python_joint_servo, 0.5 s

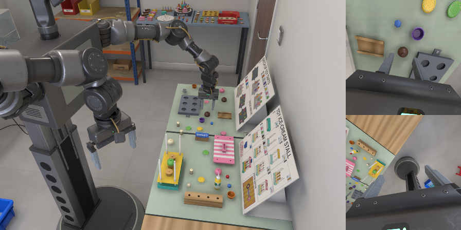R joints 139 36 -126 129 -62 28 -154, 416 -259 436, 0 0 -100, -47 -88 0, 110. L joints 79 49 -125 62 -47 12 30, 517 542 59, 0 0 -100, -98 -17 0, 50. Torso joints 856. Base. Camera 768 -727 1019, -27 74 -62, 94 33 -2
right.servo_j([2.434, 0.623, -2.203, 2.253, -1.090, 0.481, -2.694])
right.gripper.move(0.110)
left.servo_j([1.374, 0.853, -2.179, 1.088, -0.827, 0.204, 0.532])
left.gripper.move(0.050)
torso.move(0.856)
base.move(0.000, 0.000, 0.000)

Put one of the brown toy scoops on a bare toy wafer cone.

right.servo_j([2.433, 0.623, -2.203, 2.252, -1.090, 0.481, -2.696])
left.servo_j([1.325, 0.819, -2.173, 1.026, -0.796, 0.217, 0.527])
